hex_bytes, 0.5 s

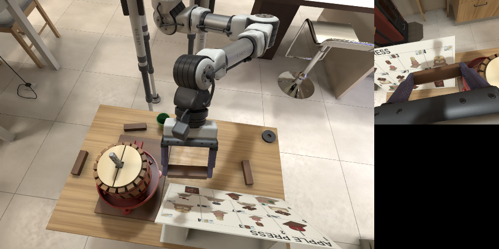R 20 455 139, -3 77 -64, -100 0 4, 93. Base. Camera 1504, 4 86 50, 100 -4 0

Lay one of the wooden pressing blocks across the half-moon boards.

85BDB887A77D7FE8873E3800800800
